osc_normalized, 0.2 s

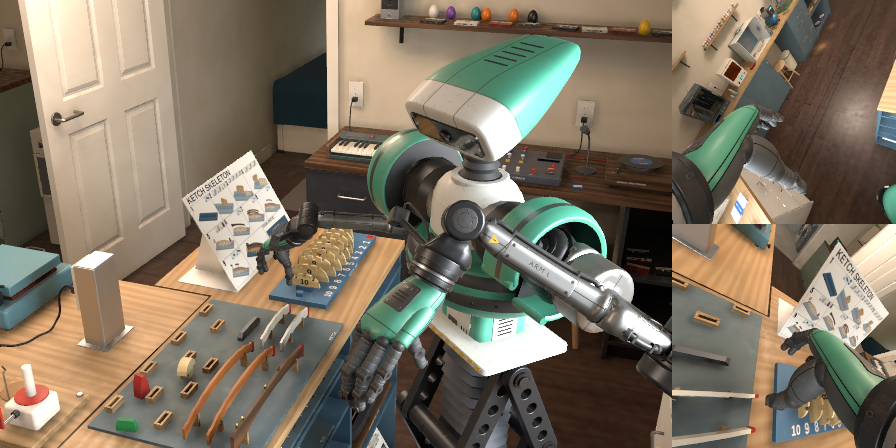R 165 -620 120, -3 -7 -100, 42 -91 5, 76, tips 15 2 125, 24 93 126, 6 92 125, -10 40 66, -21 39 60. L 370 335 486, -1 0 -100, -99 -16 1, 96, tips 15 12 123, 21 -106 124, 4 -106 125, -12 -107 122, -28 -104 102. Base. Camera 772 1052 1074, -38 -82 -42, -91 42 -1

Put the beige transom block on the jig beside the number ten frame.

[0.127, 0.077, -0.013, 0.004, 0.002, 0.229, -0.58, 0.000, 0.000, 0.000, 0.000, 0.000, 0.000, 0.000, 0.000, 0.000, 0.000, 0.000, 0.000, 0.000, 0.000, 0.000, 0.000, 0.000, 0.000, 0.000, 0.000, 0.000, -1.00, 0.000, 0.000, 0.000, 0.000, 0.000, 0.000, 0.000, 0.000, 0.000, 0.000, 0.000, 0.000, 0.000, 0.000, 0.000, 0.000, 0.000, 0.000]
